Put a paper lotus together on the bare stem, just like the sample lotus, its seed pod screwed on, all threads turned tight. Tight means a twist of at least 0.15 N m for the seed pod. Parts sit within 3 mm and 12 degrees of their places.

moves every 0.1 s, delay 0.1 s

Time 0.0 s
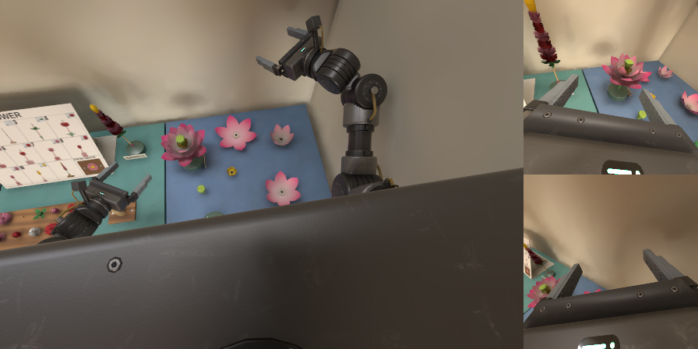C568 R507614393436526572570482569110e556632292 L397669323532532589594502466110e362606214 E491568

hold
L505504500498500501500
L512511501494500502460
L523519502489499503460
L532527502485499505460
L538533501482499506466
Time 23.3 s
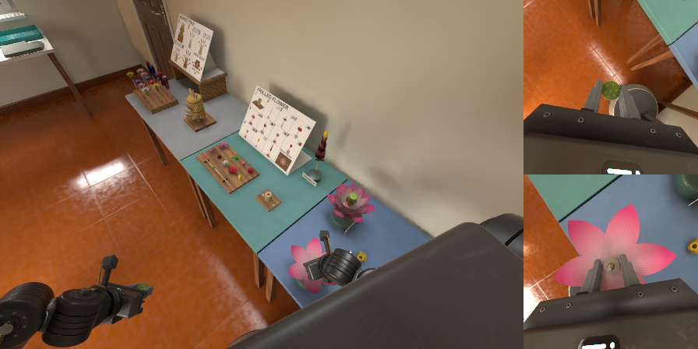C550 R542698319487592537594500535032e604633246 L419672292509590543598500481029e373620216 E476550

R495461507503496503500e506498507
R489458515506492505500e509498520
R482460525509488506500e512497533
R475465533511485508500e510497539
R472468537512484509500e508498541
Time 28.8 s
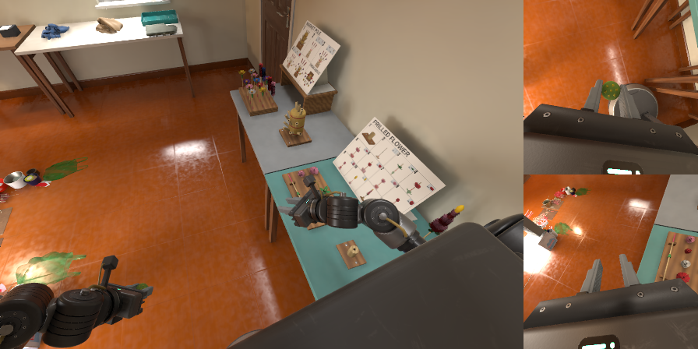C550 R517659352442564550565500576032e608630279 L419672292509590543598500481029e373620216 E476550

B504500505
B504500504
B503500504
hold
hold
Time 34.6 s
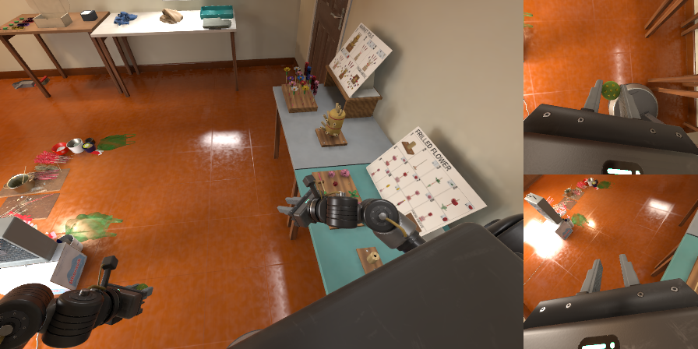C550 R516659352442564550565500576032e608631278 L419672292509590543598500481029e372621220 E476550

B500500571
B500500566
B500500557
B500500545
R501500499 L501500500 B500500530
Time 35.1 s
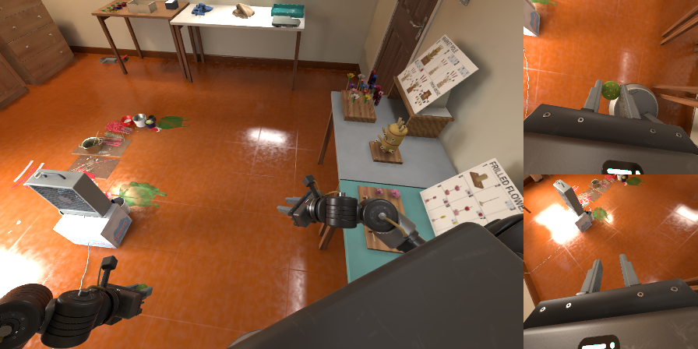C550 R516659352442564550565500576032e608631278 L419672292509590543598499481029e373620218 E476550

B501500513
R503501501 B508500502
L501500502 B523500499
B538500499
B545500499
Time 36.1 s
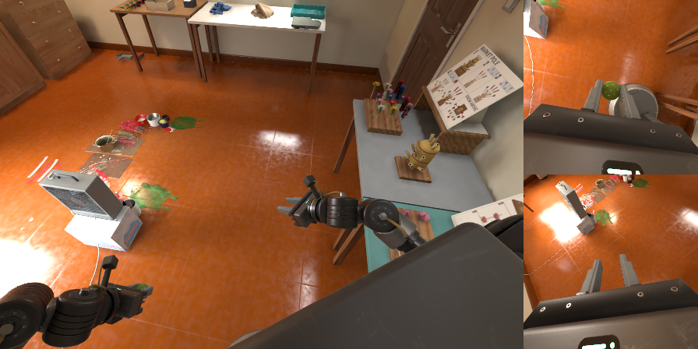C550 R517660351442565550565500576032e608630277 L419673291509590542598499481029e374620213 E476550

B499500485
B500500478
B500500471
R500501502 L500501503 B500500464
B500500458
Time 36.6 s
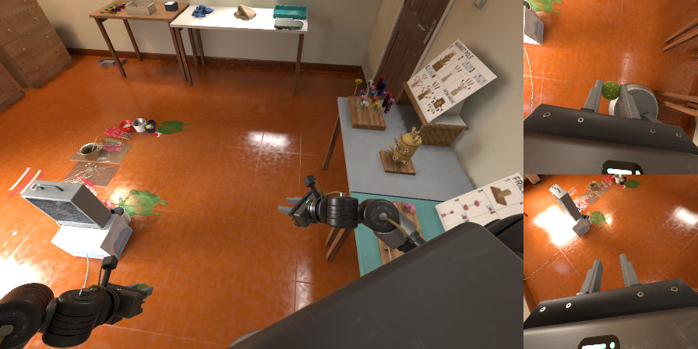C550 R517659351442564550565500576032e607630279 L419673292509590543598499481029e374620213 E476550

R503498497 B500500453
B500500447
B500500442
B500500436
B500500432
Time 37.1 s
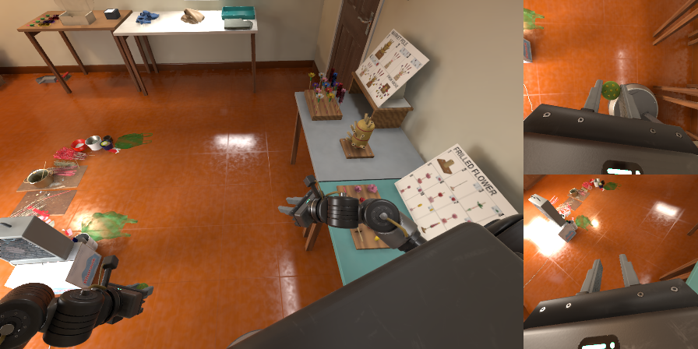C550 R517659352442564550565500576032e607630281 L419673292509590543598499481029e373621213 E476550

R502500499 L501499500 B500500427
B500500423
B500500421
B500500419
L500500500 B500500416
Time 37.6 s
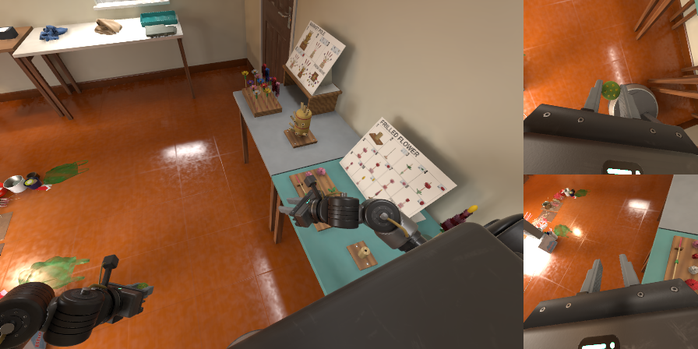C550 R517659352442564550565500576032e606630282 L419672293509590543598500481029e373621212 E476550

B500500414
B500500413
B500500413
B500500413
B500500413
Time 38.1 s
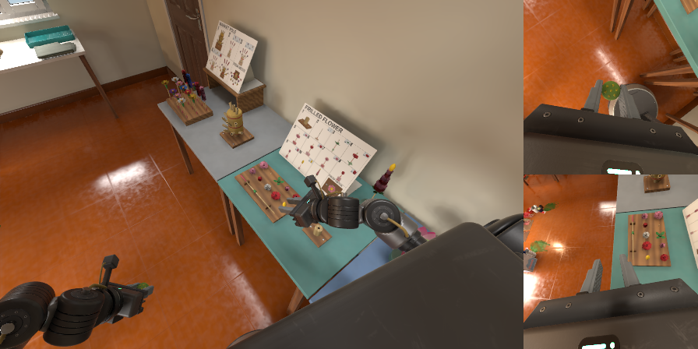C550 R517659352442564550565500576032e606630282 L419672293509590543598500481029e373621212 E476550

B500500414
B500500415
B500500418
B500500421
B500500423
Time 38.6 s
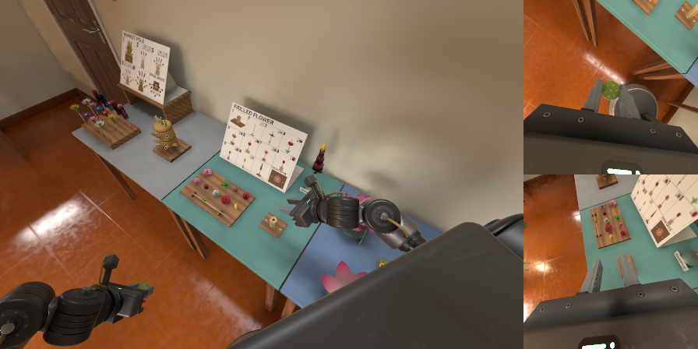C550 R517659352442564550565500576032e606630282 L419672292509590543598500481029e373621212 E476550

B500500427
B500500431
B500500437
B500500441
R499500500 B500500446
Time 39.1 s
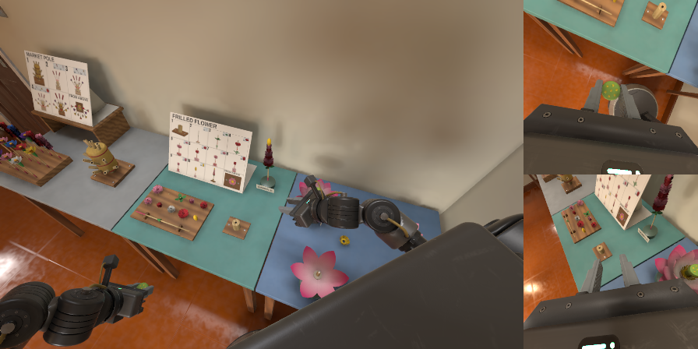C550 R517659352442564550565500576032e606630281 L419672293509590543598500481029e373621213 E476550

B500500452
L500500499 B500500458
L499500499 B500500464
B500500471
R499499500 B500500478
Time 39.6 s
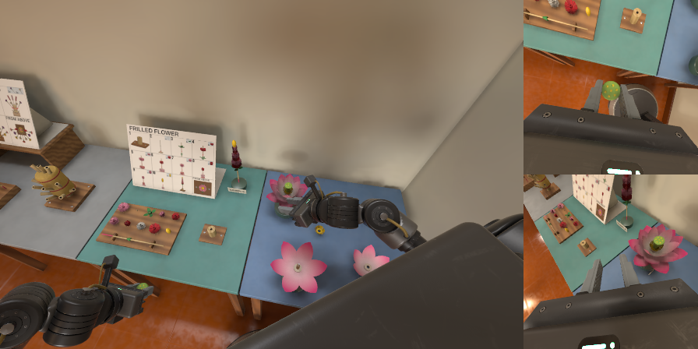C550 R517659352442564550565500576032e607630280 L419672292509590543598500481029e373621215 E476550

B500500484
R498500500 L499500499 B500500492
hold
hold
hold
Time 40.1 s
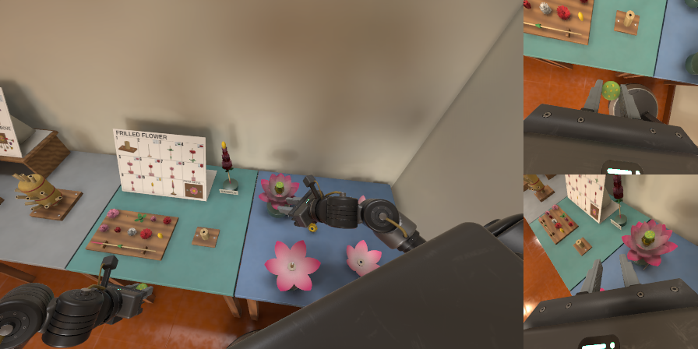C550 R516659352442564550565500576032e607630279 L419672292509590543598500481029e373620216 E476550

hold
hold
R507504496498505503500
R513509493497511506500
R519513489496516508500
R521513488496517509500
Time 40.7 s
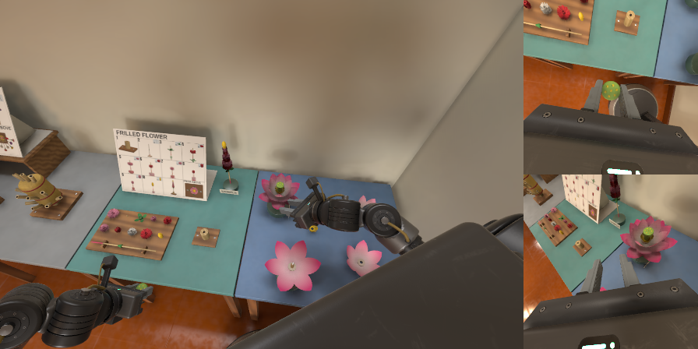C550 R519661350443563552570504572032e608631273 L419673292509590543598499481029e373620215 E476550

R522513488495517510500
R523515488495518510494
R523515489495518509500
R523515488495518509500
R522514488495518509500
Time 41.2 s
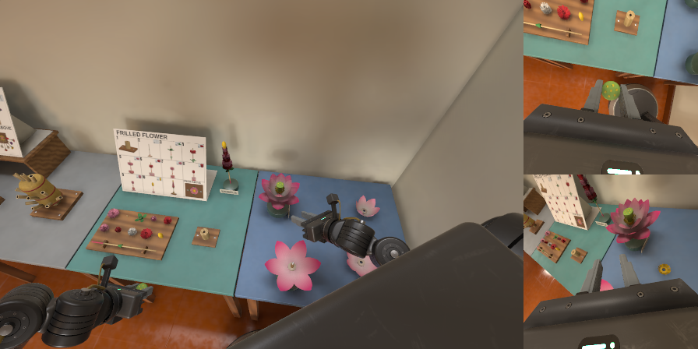C550 R529668345450560563585521548029e605633251 L419672292509590543598500481029e373620215 E476550

R522515487495518509500
R522515488495518509500
R523515488495518509500
R523515488495518510500
R523515488495518510500
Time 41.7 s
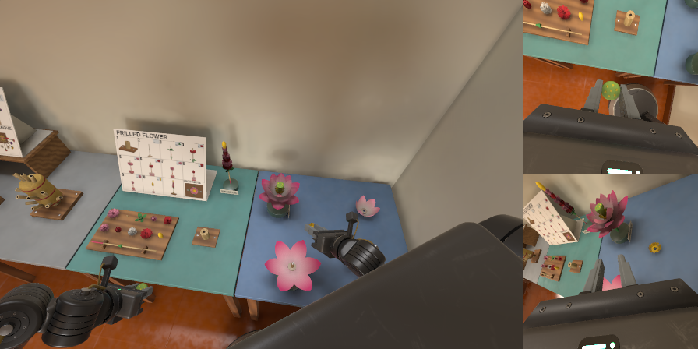C550 R540675339461559571591538519026e599632233 L419672292509590543598500481029e373620216 E476550

R522515488495517509500e482497474
R522515487495517509500
R523515487495518509500
R523516487495518509500
R522515488495518509500
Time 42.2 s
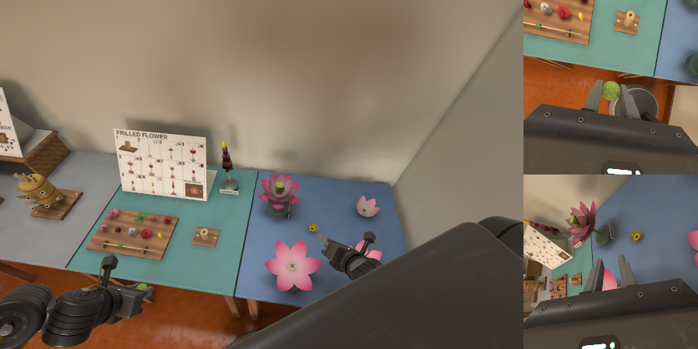C550 R551682333473560576584553489026e591630221 L419672292509590543598500481029e373620216 E476550

R523516487495518509500
R523515487495518510500
R522516487495517510500
R522516487495517509500
R523516487495517509500
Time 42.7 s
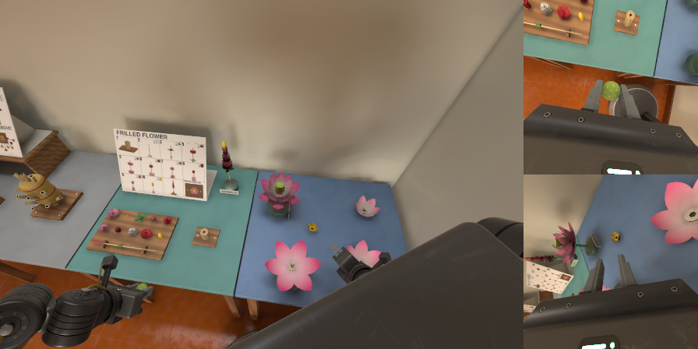C550 R562690327486563577567563461026e585628214 L419672292509590543598500481029e373620216 E476550

R523516486494518509500
R522516486494518509500
R522516486495518509500
R522516486495517509500
R522516486495517510500
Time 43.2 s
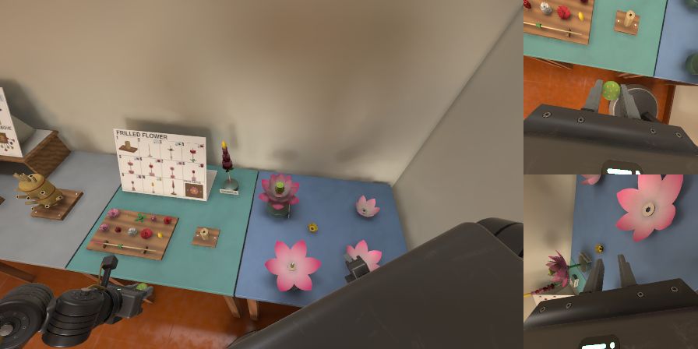C550 R573697320498568573542567439026e580627210 L419672292509590543598500481029e373620216 E476550

R522517486495518510500
R522517487495518509500
R522517486494518509500
R521516486494517509500
R521517486495517509500e494503502
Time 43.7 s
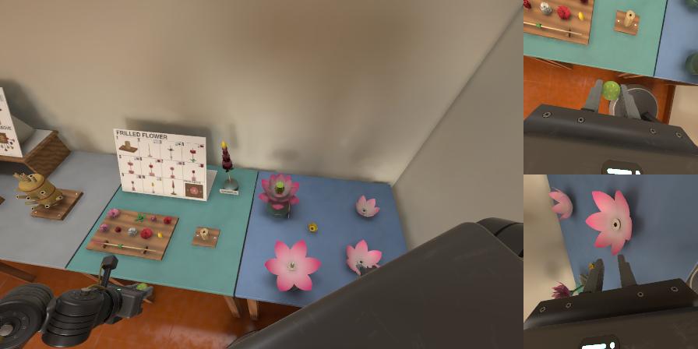C550 R584705314507574566511566425026e578627209 L419672292509590543598500481029e373620216 E476550

R519517488495516508500
R515515489496514507500
R508509494497508505500
hold
hold
